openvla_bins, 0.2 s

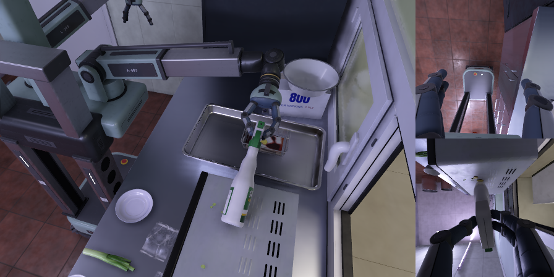R 141 -18 774, -26 90 -35, 96 20 -20, 18, tips 0 -19 145, 12 16 146, -12 17 147. L -371 -626 1479, 2 67 75, 96 20 -20, 126, tips 0 75 145, 12 -74 147, -12 -74 147. Camera 1776, -2 -67 -74

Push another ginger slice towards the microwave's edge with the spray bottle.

137 122 133 128 128 128 7 128 128 128 128 128 128 128 128 128 128 128 128 128 128 128 255 128 128 128 128 128 128 128 128 128
